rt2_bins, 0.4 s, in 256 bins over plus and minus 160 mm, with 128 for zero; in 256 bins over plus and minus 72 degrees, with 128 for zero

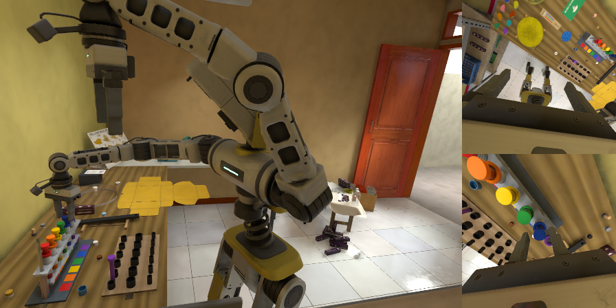R 522 -469 172, 0 -1 -100, 69 -72 1, 40. L 440 77 611, 0 0 -100, 0 -100 0, 110. Base. Camera 517 573 693, -55 -79 -27, -83 56 7

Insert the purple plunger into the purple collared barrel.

0 104 176 145 128 128 128 163 128 128 128 128 128 128 0 128 128 128
